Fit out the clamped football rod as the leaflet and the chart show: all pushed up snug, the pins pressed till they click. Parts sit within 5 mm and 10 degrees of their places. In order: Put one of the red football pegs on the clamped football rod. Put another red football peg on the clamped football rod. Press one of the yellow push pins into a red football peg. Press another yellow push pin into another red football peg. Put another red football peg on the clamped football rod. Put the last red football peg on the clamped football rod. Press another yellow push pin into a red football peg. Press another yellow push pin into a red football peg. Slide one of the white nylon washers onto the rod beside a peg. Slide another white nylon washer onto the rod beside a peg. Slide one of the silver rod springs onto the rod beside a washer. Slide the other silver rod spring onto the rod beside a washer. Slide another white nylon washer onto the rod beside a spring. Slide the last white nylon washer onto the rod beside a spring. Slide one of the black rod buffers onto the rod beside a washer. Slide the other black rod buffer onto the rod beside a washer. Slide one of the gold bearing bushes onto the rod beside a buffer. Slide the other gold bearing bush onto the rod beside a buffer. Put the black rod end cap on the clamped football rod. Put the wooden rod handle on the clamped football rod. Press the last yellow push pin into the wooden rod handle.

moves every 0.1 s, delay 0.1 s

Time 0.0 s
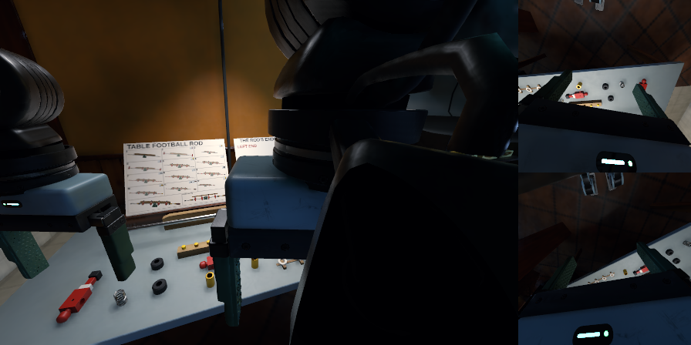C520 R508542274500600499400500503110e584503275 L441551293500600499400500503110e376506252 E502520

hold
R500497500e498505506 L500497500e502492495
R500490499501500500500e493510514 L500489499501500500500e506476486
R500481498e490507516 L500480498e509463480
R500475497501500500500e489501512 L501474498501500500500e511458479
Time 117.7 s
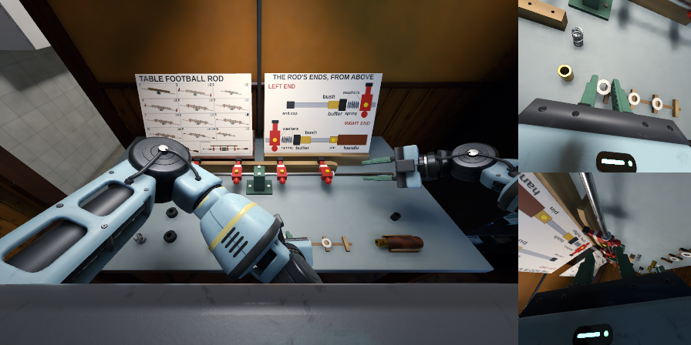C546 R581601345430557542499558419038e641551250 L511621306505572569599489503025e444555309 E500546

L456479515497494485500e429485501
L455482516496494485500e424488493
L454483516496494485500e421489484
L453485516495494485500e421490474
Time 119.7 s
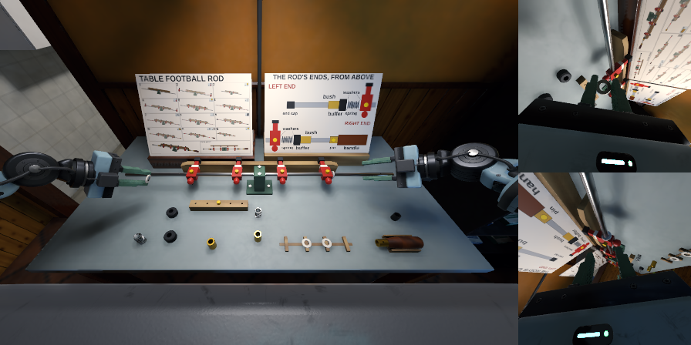C546 R581601345430557542499558419038e641551250 L407601342557567549530428563025e354547244 E500546

L454507517491495487500
L454509517491495487500
L457513515491496488500
L460516514491496489500
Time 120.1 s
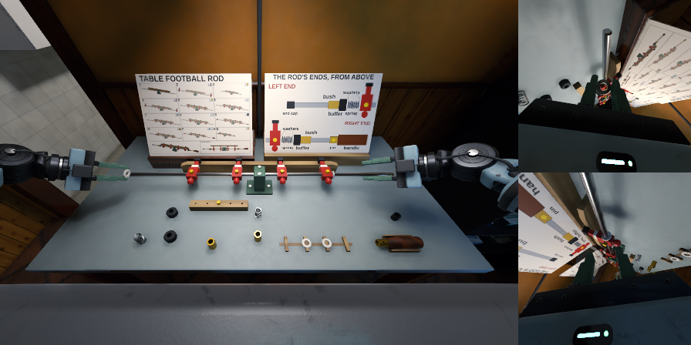C546 R581601345430557542499558419038e641551250 L387605349566561544511434574025e356550253 E500546

L469515511493496492500
L480512507495497495500
L489507504497499497500
hold
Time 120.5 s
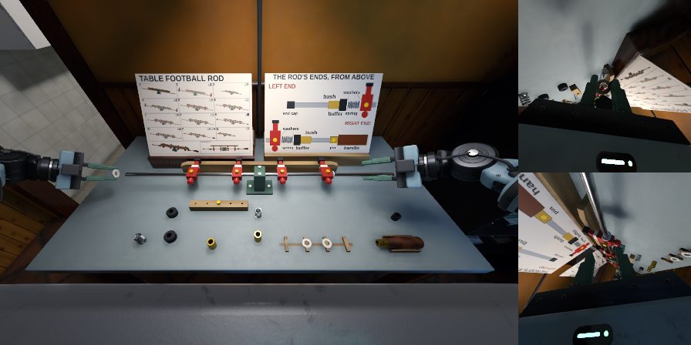C546 R581601345430558542499558419038e641551249 L375611353571557541501441581025e360554262 E500546

hold
hold
hold
L500503502
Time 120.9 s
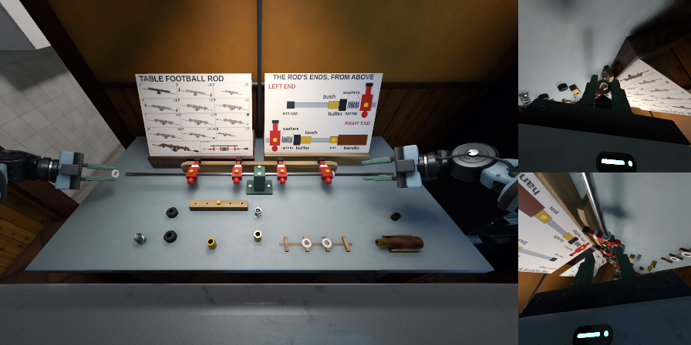C546 R581601345430557542499558419038e641551250 L375611354571557541501441581025e360554263 E500546

L501507505
L503511508
L505512509
L506510507500499500500
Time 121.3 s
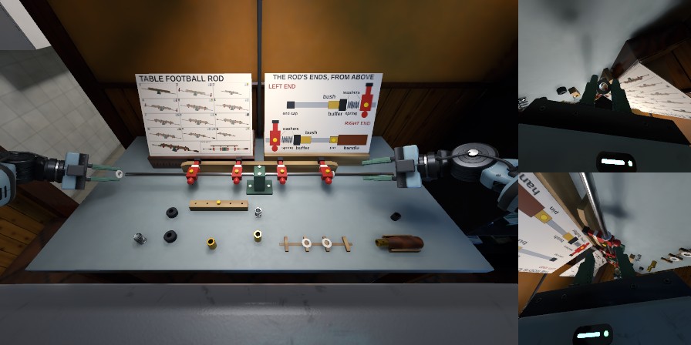C546 R581601345430557542499558419038e641551249 L376615356571557541501441581025e363556267 E500546

L506506505
L506503502
L506501501
L504500500
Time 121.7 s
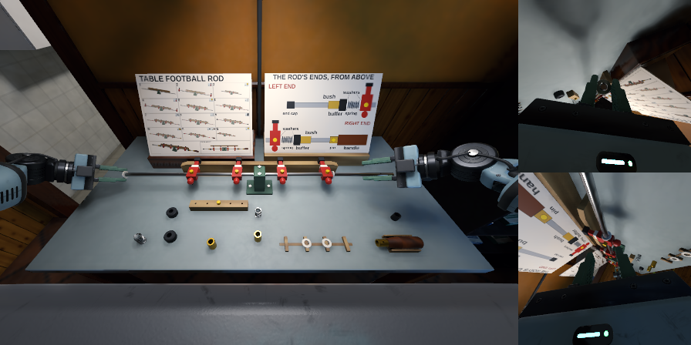C546 R581601345430557542499558419038e641551250 L379617358571557541500441581025e363557267 E500546

L503500500
hold
hold
hold
L507500500
